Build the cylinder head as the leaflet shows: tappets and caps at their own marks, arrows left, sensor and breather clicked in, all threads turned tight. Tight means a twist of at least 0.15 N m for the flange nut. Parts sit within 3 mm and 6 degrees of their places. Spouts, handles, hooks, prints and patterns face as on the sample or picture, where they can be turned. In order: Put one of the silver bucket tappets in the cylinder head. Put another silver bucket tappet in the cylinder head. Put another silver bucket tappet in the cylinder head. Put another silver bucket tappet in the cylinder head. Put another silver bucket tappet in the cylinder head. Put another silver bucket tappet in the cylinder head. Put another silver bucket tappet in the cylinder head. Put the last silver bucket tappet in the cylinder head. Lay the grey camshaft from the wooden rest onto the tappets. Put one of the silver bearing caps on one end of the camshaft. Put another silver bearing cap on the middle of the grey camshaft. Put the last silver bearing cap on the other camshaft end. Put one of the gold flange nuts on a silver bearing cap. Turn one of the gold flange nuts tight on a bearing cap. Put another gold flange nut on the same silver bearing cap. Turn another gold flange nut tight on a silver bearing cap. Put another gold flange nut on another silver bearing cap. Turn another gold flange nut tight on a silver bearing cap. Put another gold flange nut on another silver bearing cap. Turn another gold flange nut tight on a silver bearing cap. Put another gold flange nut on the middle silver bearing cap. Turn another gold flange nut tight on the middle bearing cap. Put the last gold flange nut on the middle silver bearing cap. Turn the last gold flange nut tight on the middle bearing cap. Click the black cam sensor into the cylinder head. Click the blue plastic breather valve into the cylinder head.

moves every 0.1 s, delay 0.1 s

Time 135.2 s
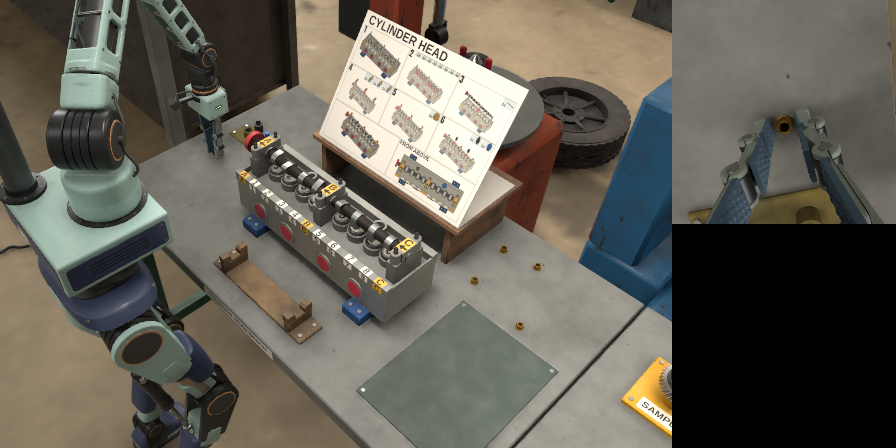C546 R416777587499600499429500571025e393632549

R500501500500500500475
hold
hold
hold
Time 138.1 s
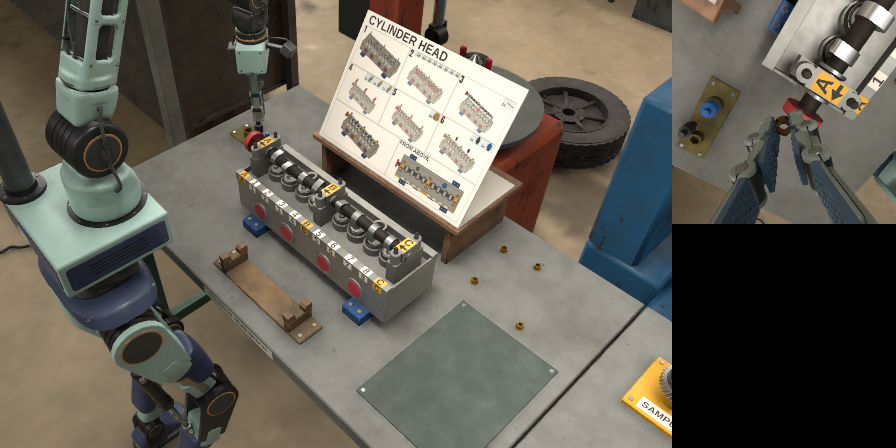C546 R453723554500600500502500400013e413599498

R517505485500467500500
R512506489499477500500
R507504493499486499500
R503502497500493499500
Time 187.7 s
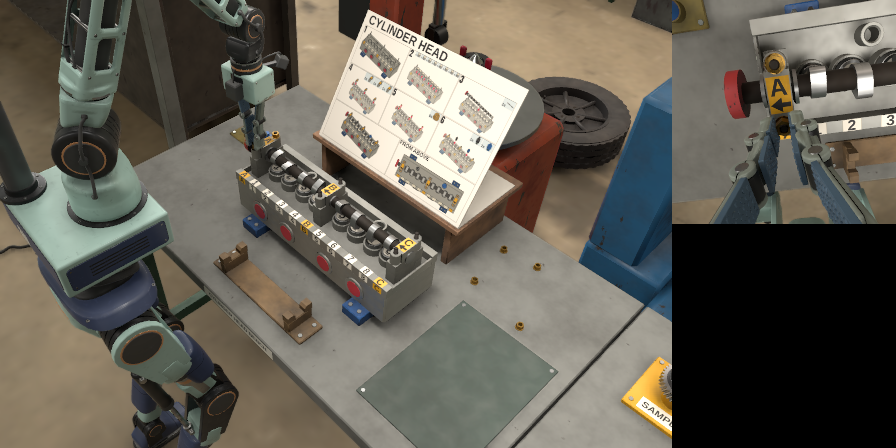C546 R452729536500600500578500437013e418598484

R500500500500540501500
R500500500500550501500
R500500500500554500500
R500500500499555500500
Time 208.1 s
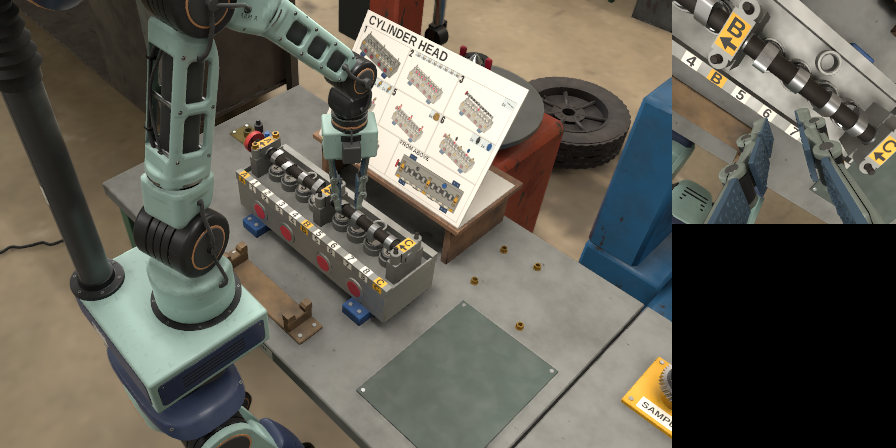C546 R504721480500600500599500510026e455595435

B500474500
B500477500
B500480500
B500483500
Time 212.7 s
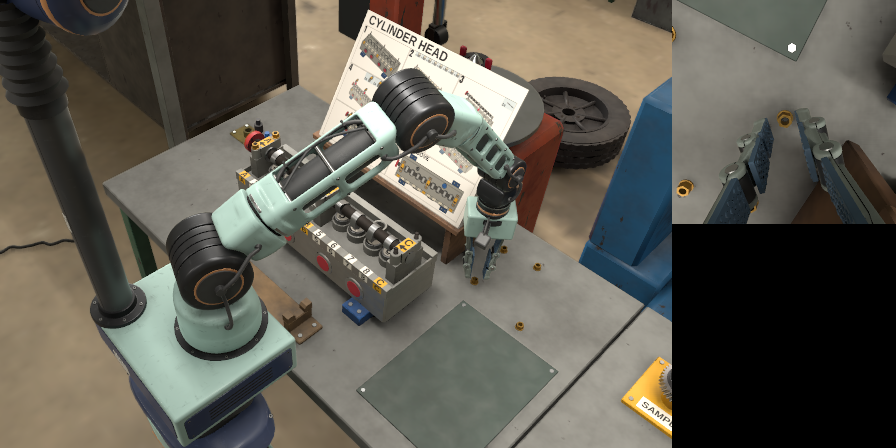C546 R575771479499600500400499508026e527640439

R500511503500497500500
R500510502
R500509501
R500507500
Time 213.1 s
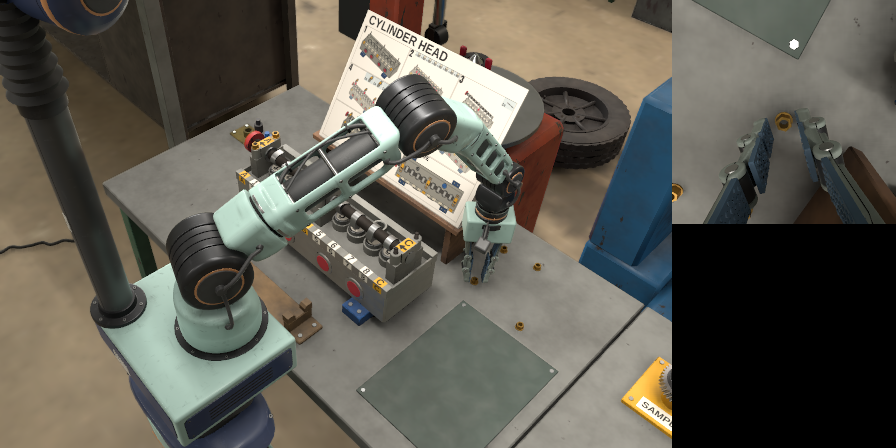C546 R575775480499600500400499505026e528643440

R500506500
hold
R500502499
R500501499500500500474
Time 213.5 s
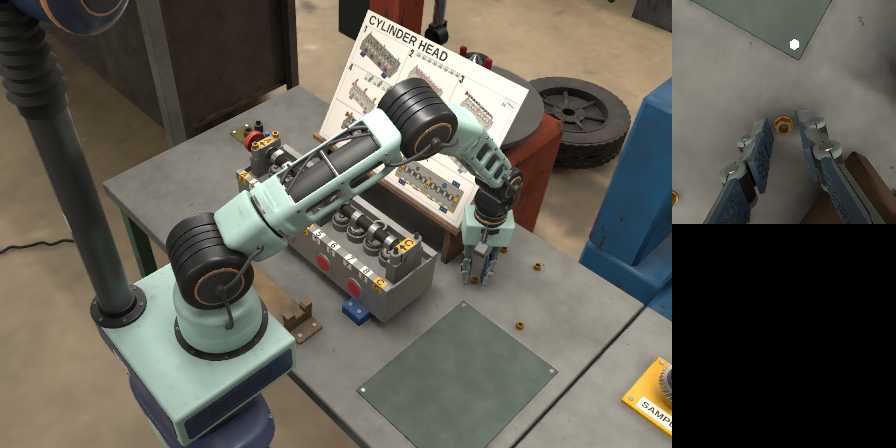C546 R575777480499600500400499505026e528645440

hold
hold
hold
hold
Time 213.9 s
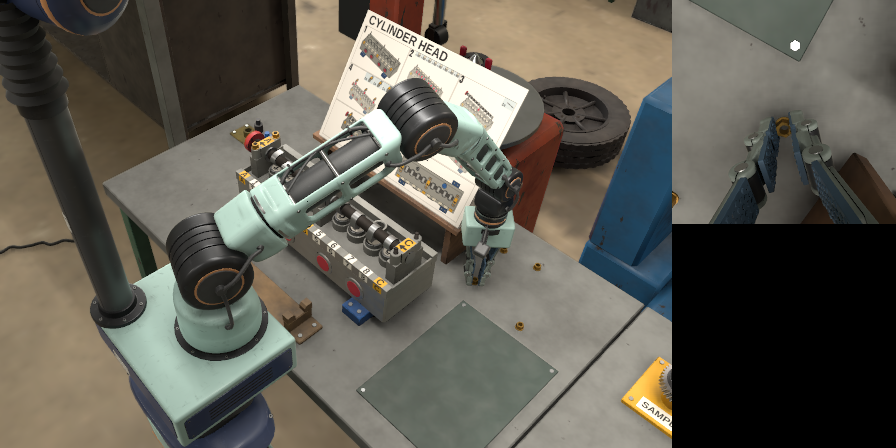C546 R575777480499600500400499505014e529645440

hold
hold
hold
R500496500
R500490500
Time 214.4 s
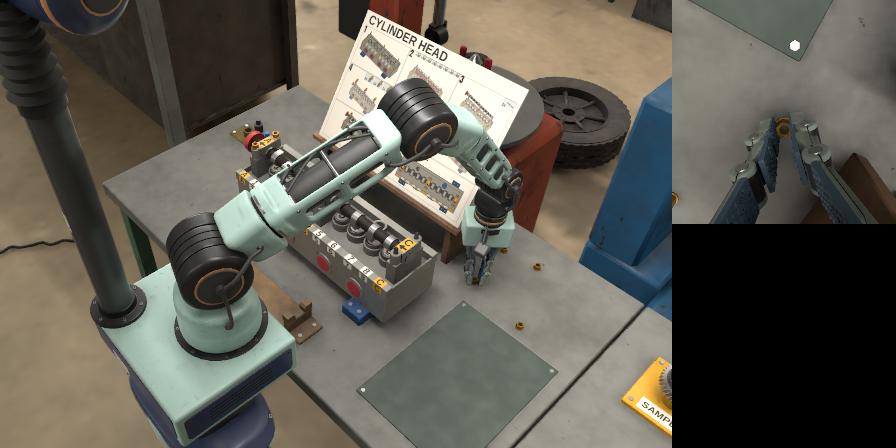C546 R575777480499600500400499505013e529645440

R500481500500499500500
R498472500500497500500
R494462499500490500500
R489455497500481500500
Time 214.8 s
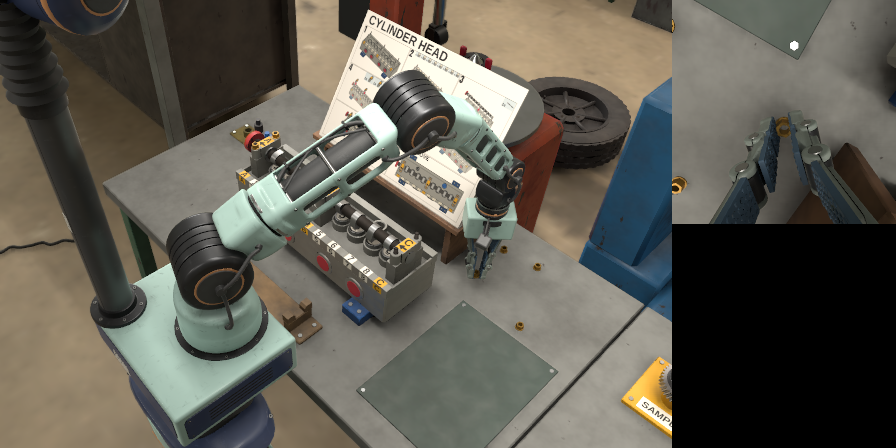C546 R575770480500600500400500503013e526640439

R482455494500470501500
R476457492499461501500
R474460492499457500500
R474462492500457500500
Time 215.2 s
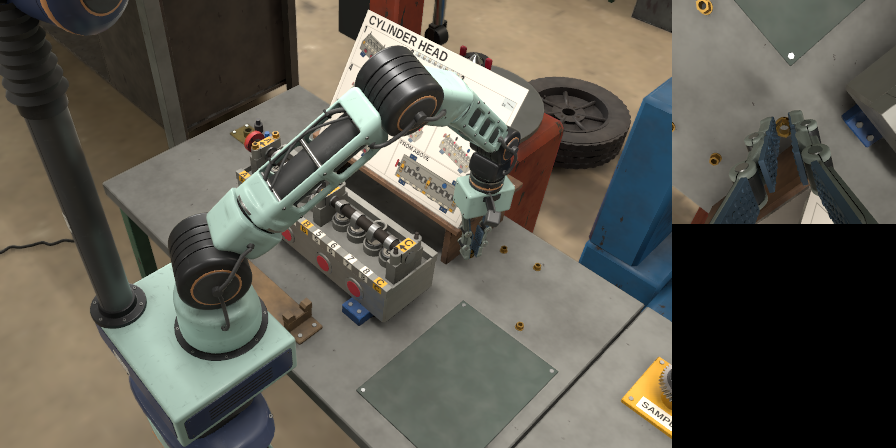C546 R567751478500600500408500462013e520625430

R474464492500457501500
R474466491499456501500
R474468492499456501500
R474470492500457501500
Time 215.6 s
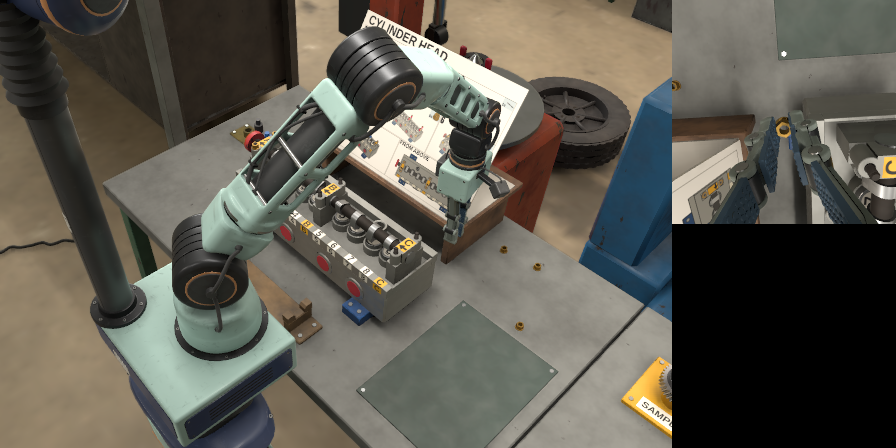C546 R557737474501600500443500418013e511614419

R474475492500456501500
R474483492500457501500
R477493493499461501500
R481499494499467501500
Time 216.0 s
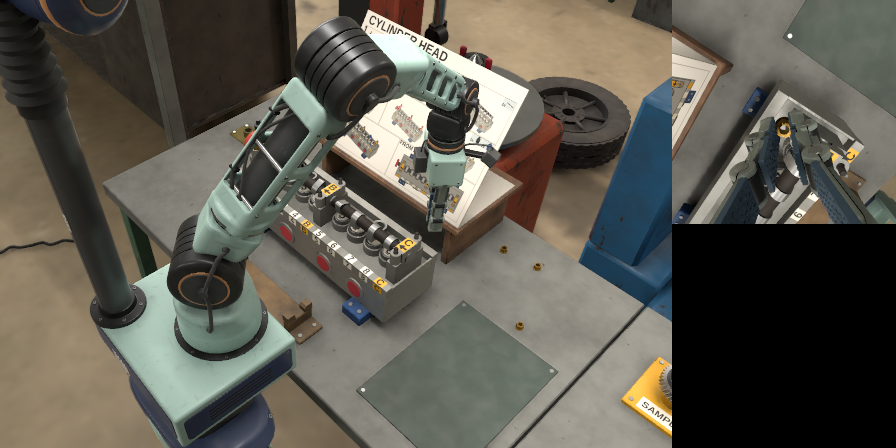C546 R546725471501600500505500400013e502606411

R487503496500477501500
R492503498500486500500
R496502499500493500500
hold
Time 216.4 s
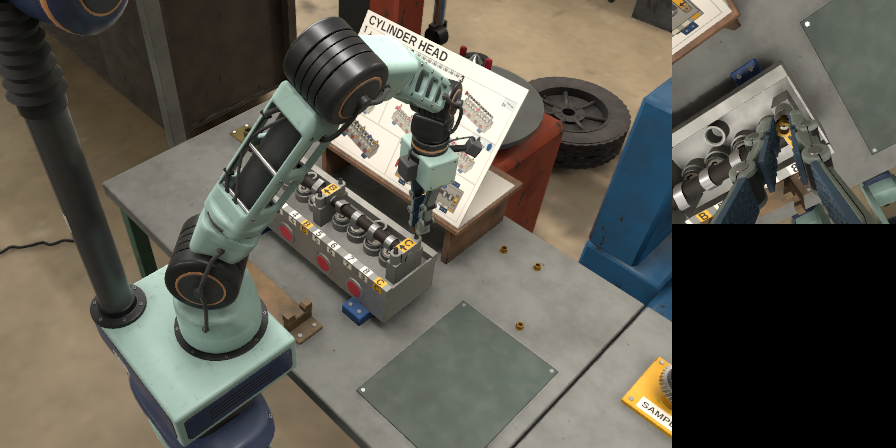C546 R539725468500600499547499412013e500605408

hold
R500502500
R500504500
R500505500
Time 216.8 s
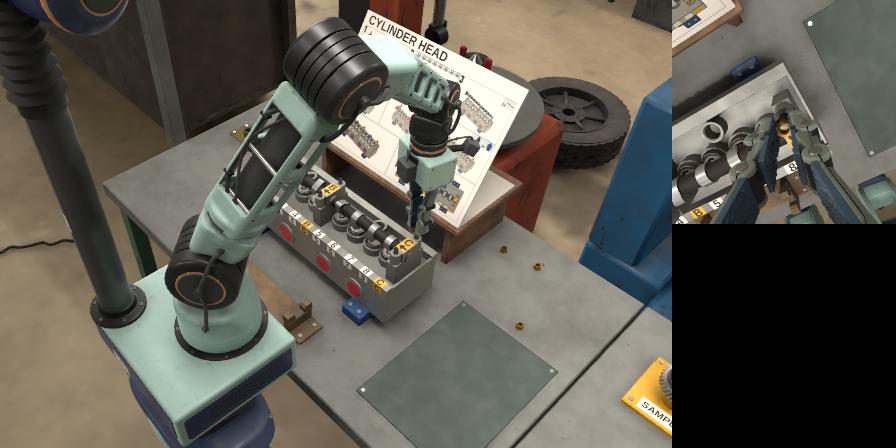C546 R538725468500600499549499413013e501605408

R501504500
R501505500
R500505500
R500505500
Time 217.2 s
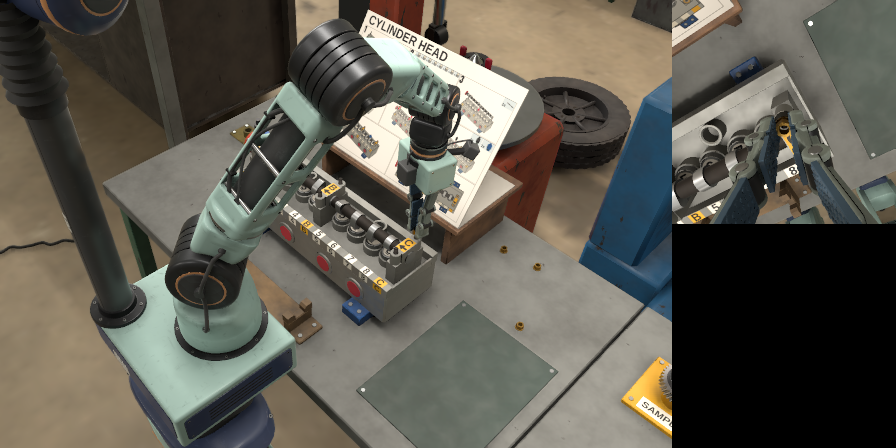C546 R538727468500600499549499413013e502606408

R500505500
R500504500
R500503500
hold
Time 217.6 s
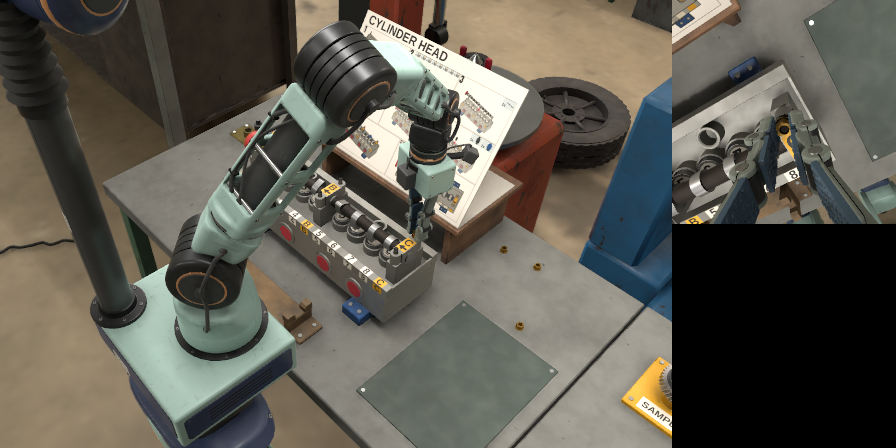C546 R538729468500600499549499413013e503607408

hold
R500502500500519500500
R500502500500538500500
R500502499500548500500
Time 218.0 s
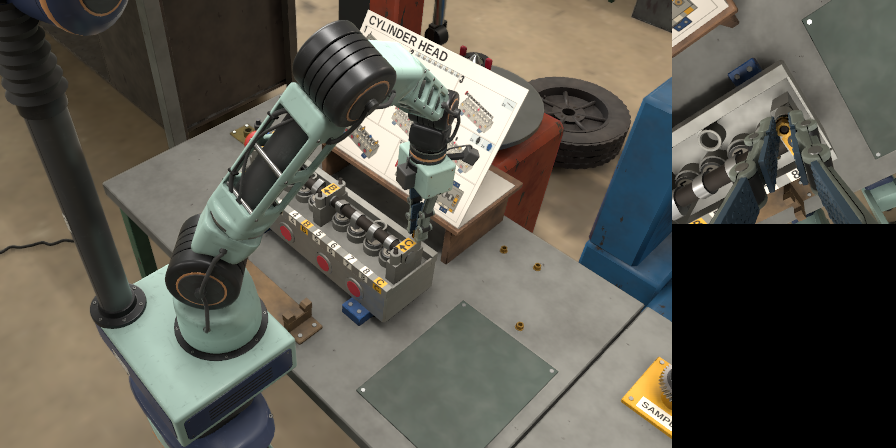C546 R538729468500600499540499408013e502606409

R500502499500552500500
R500502499500554500500
R500502499500555500500
R500502499500554500500
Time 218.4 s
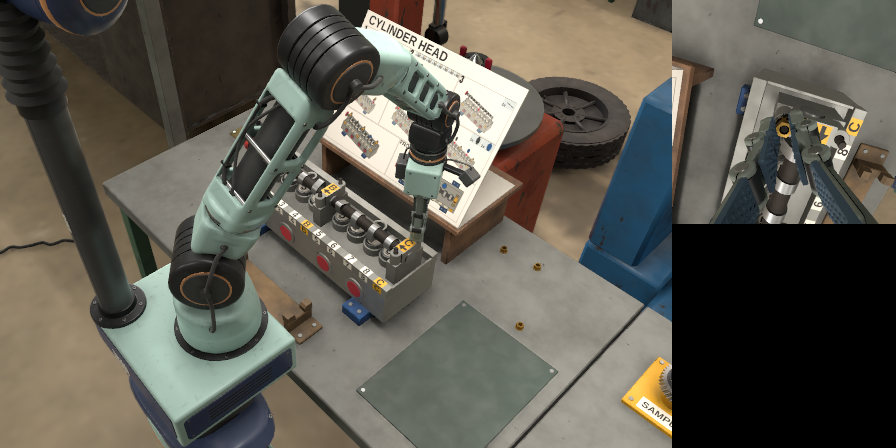C546 R538729468500600500467500406013e498604414

R500502499500554500500e494498508
R499502500500554500500
R499502500500555500500
R499502500500554500500
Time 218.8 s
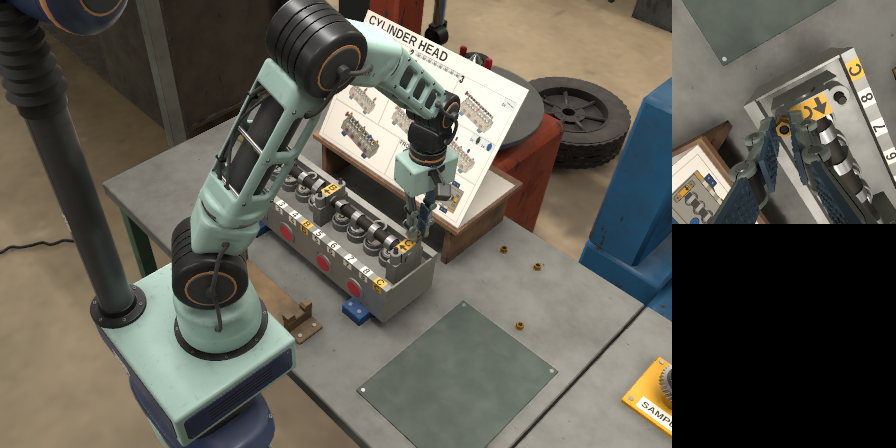C546 R538729468500600500414500449013e494603418

R499502500500554500500
R499502500500554500500
R499502500500554500500
R499502500500554500500
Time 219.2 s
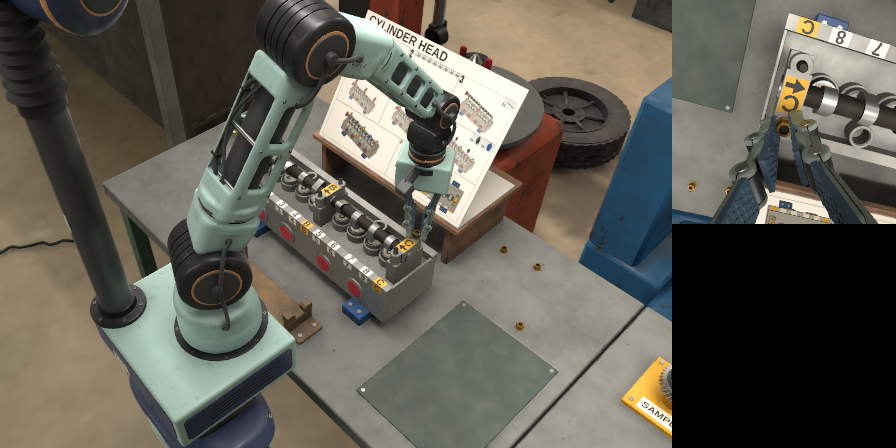C546 R538729468500600500403500526013e491602422

R499502500500554500500
R499502500500554500500
R499502500500554500500
R500502500500554500500
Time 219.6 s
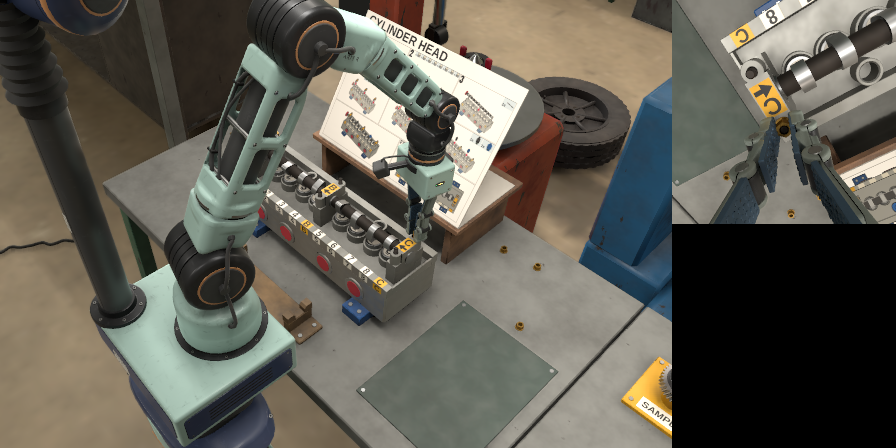C546 R538729468500600500451500587013e488602425

R500502501500554500500
R500502501500554500500
R500502500500554500500
R500502500500554500500e497501506
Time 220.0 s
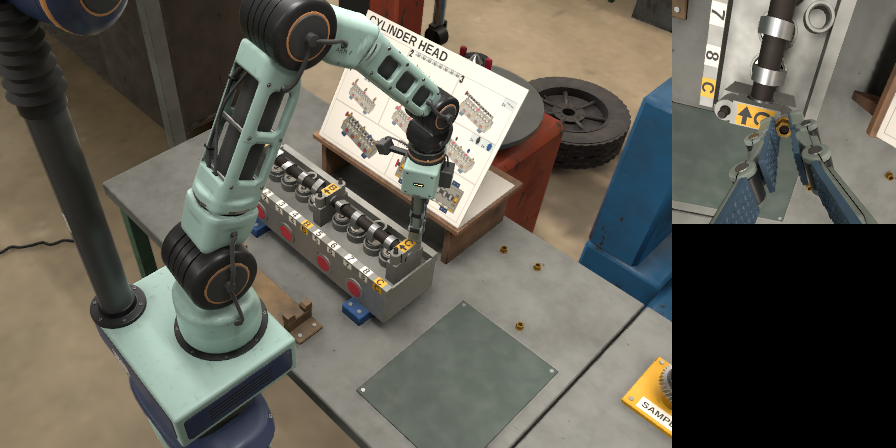C546 R538729468500600500528500596013e485602429

R500502500500554500500
R500502500500554500500
R500502500500554500500
R500502500500555500500
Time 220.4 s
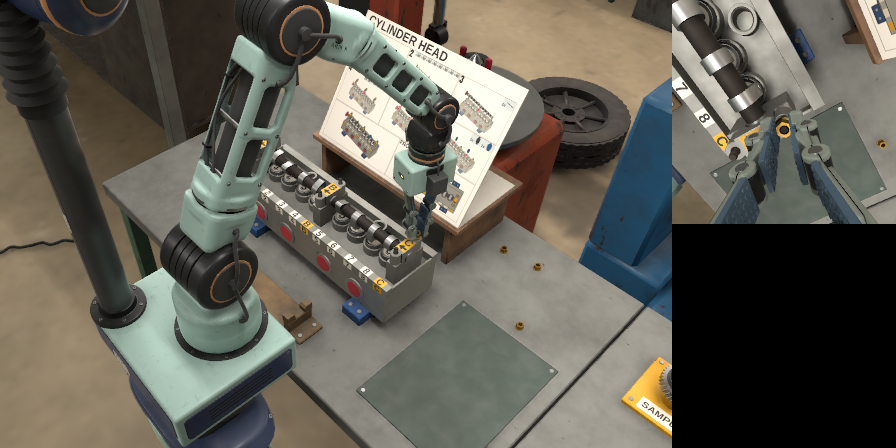C546 R538729468500600500592500539013e483602432

R501502500500554500500
R501502500500554499500
R501502500500552499500
R500502500500539500500
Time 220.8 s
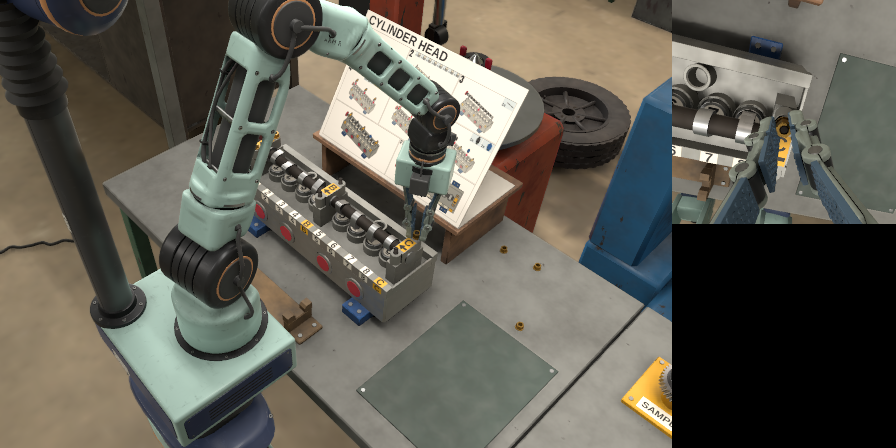C546 R538729468500600500592500460013e481602436

R500502500500524500510
R500502500500511500508
hold
hold
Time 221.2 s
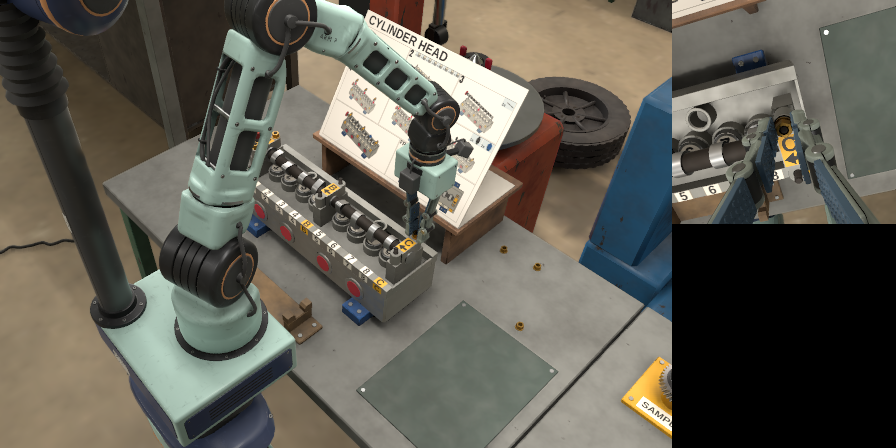C546 R538730468499600500570500428017e479603438

R500500500500497499500
R500500500499481500500
R500500500499462500500
R501500500500451500500
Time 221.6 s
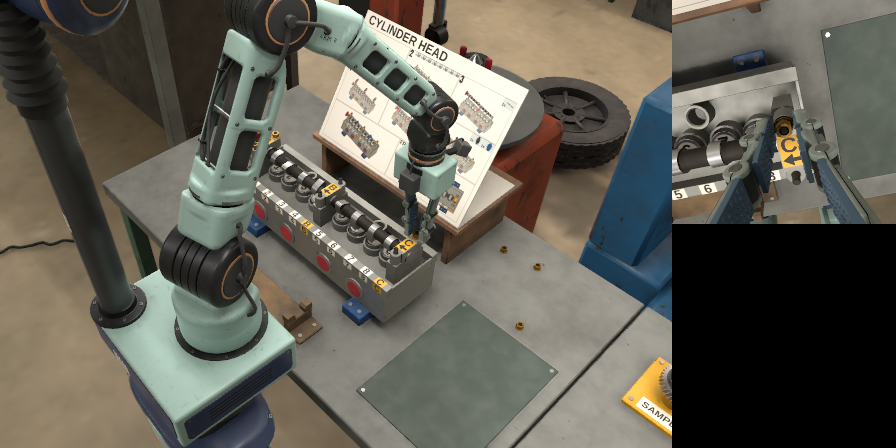C546 R538730468500600499577500436021e480603438

R500499500500446501500
R500499500500444501500
R500500500500444500500
R500500500500445500500
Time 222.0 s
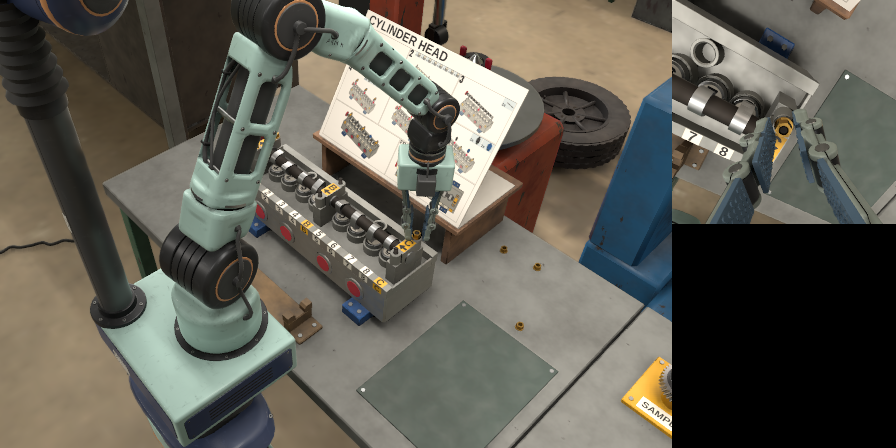C546 R538730468500600499600500497021e482602434

R500500500500445501500
R500500500500445501500
R500500499500445500500
R500500499500445500500e508499489
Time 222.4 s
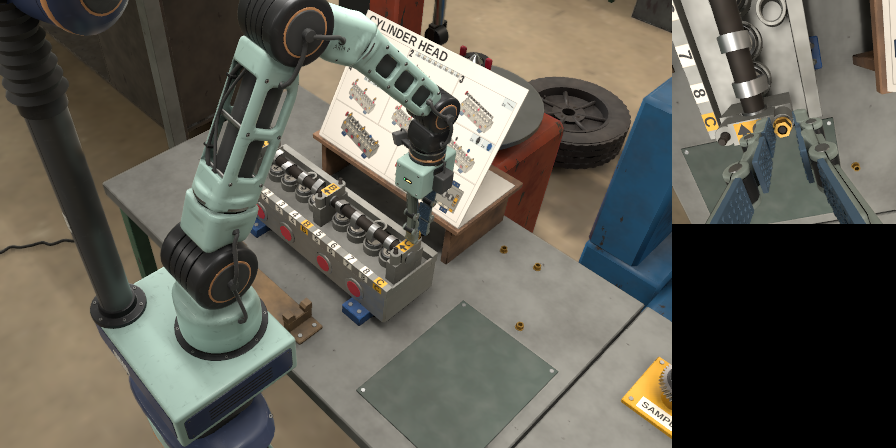C546 R538730468500600499561501579021e485602431

R500500500500445501500
R500500500500445501500
R499500500500444500500
R499500500500444500500
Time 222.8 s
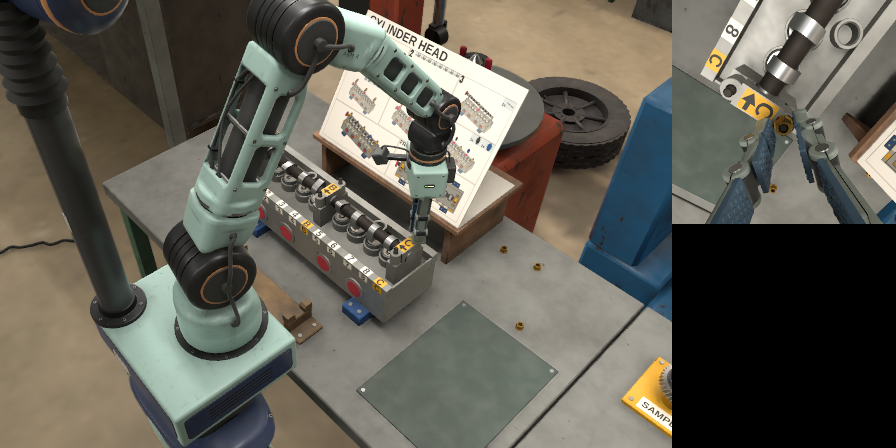C546 R538730468500600500484500599021e488602426

R500500500500445500500
R501500500500445500500
R500500500500444500500
R500499500500445500500
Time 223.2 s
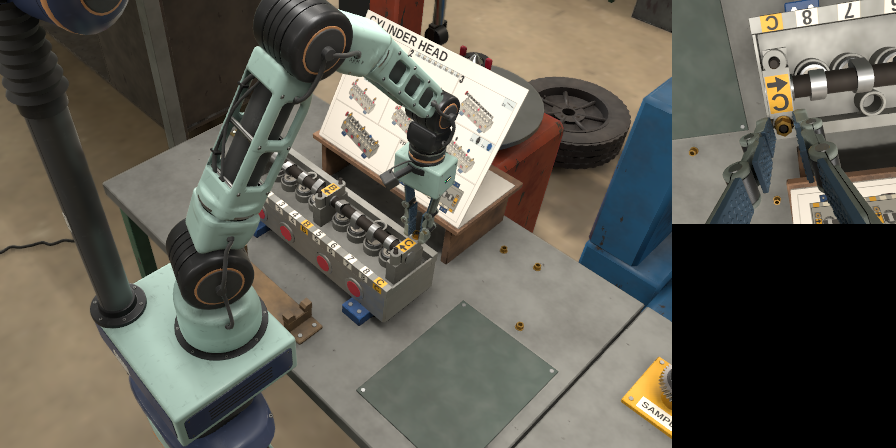C546 R538730468500600500416500554021e491602423

R500500500500445500500
R500500500500444500500
R500500500500445500500
R500500500500444500500
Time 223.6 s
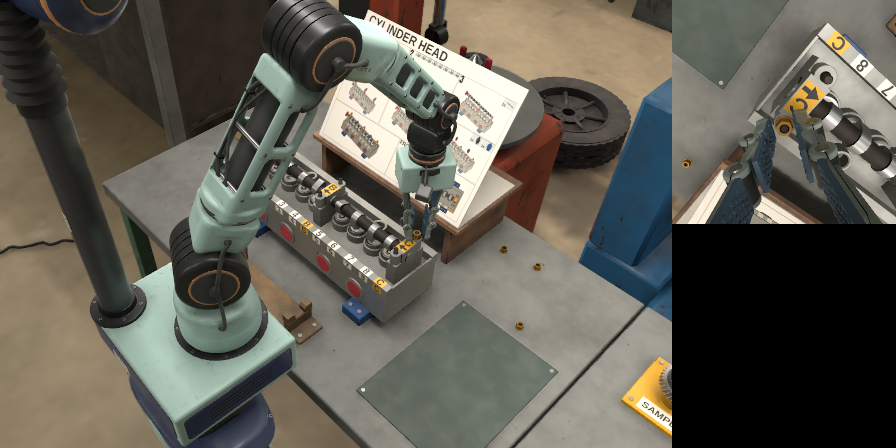C546 R538729468500600500403500475021e493603419

R500500500500445500500
R500500500500445500500
R500500500500445500500
R500500500500445500500e512506486
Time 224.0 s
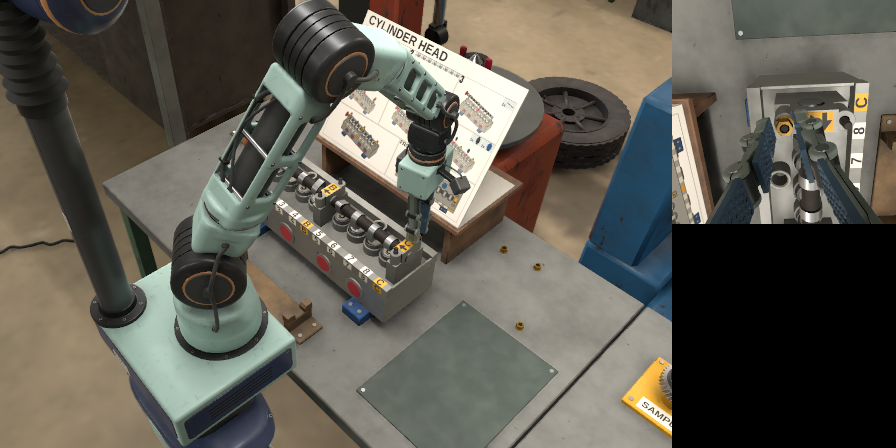C546 R538729468500600500445500417021e497604415

R500500500500444500500
R500500499500445500500
R500500500500447500500
R500500500500461500500
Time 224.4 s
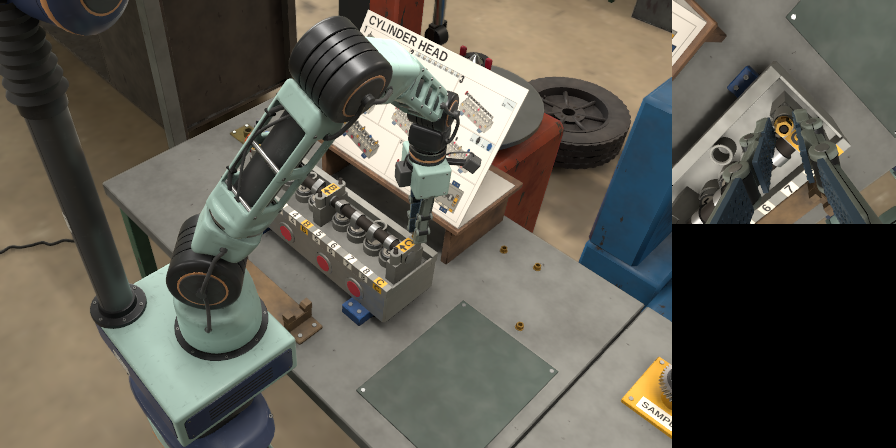C546 R538729468500600499534499406021e502606409

R500500500500477500500
R499500500500490500500
R500500500500497500500
R500500500
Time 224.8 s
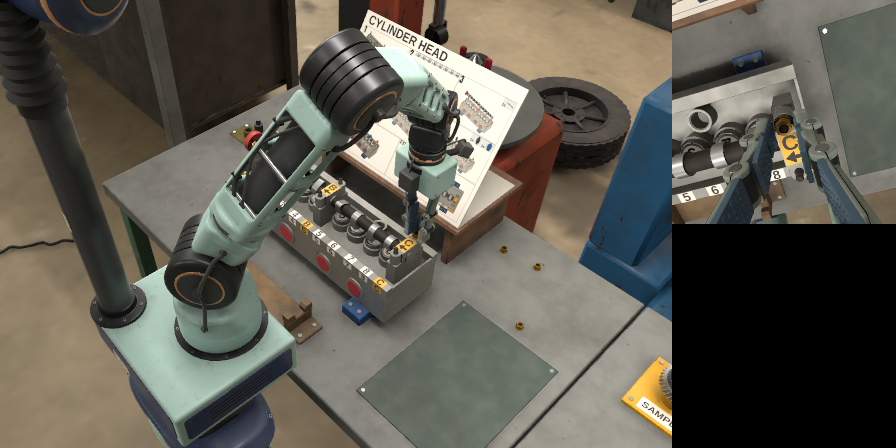C546 R538729468500600499568499427021e505608406

R500500500500500500479
hold
hold
hold
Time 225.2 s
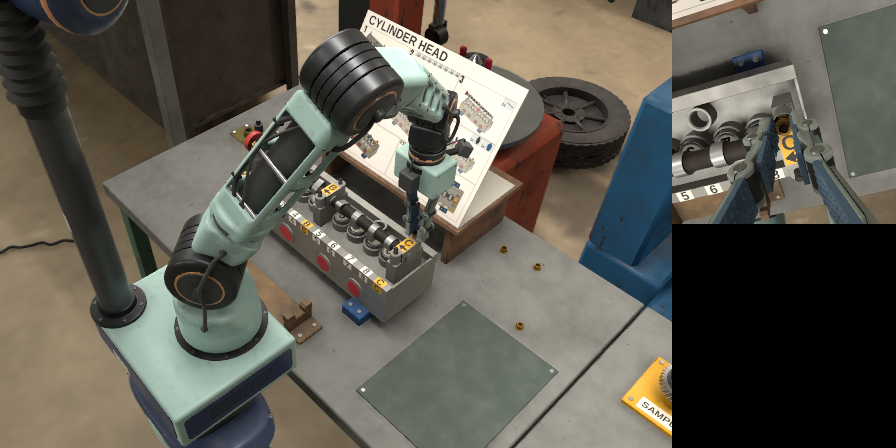C546 R538729468500600499569499428014e505608406

hold
hold
hold
hold
